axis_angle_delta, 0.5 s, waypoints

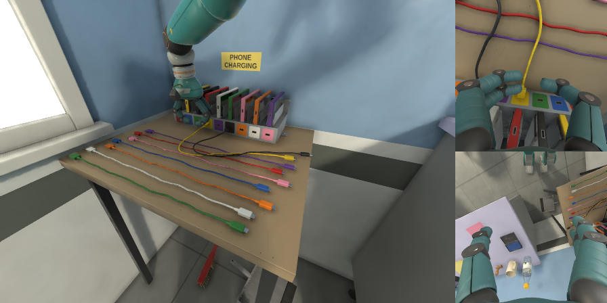R 361 -92 446, 0 0 -100, 0 100 0, 126, tips 0 -75 146, 12 74 147, -12 74 147. L 455 517 46, 10 2 -100, -45 89 -2, 26, tips 0 22 130, 12 -21 131, -12 -21 131. Base. Head 46 31. Camera 171 64 253, 60 62 -52, 72 -70 0

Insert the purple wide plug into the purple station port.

right position: 0.0 0.0 0.1; rotation: 0.06 -0.99 0.11 0.1
left position: -4.1 4.5 0.6; rotation: -0.02 0.03 1.00 35.5; gripper: 2.6; thumb: 0.0 0.0 0.0; index: 0.0 -0.1 0.1; middle: 0.0 0.0 0.0
base: 0.0 0.0 0.0
head: -0.1 -0.1
